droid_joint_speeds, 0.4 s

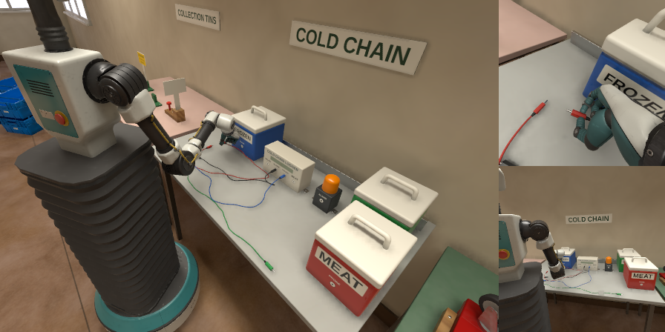R joints 11 13 94 22 -70 22, 507 -262 62, -2 36 -93, 97 -23 -11, 1, tips 18 33 106, 19 55 108, 6 45 63, -10 42 56, -22 41 51. Torso joints 447. Base. Camera -535 -751 771, 76 25 -60, 34 -94 4

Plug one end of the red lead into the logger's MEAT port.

[-0.28, 0.40, 0.41, -0.25, -0.51, 1.08, 1.00, 0.004, 0.020, -0.012, 0.005, -0.016, -0.014, 0.000, 0.000, 0.000, 0.000, 0.000, 0.000, 0.000, 0.000, 0.000, 0.000, 0.000, 0.000, 0.000]
